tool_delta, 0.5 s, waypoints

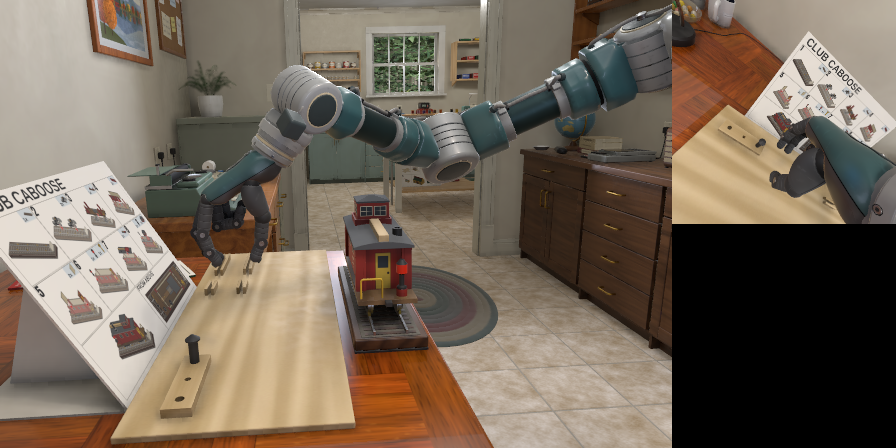R -138 190 648, 1 100 1, -100 1 -6, 35, tips 15 22 124, 24 72 125, 7 72 126, -10 40 66, -21 39 60. Base. Camera 358, -1 23 97, 100 3 0

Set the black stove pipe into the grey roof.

R513567562499501499489t500505499i499497499m500497500r500500500l500500500 B499499500
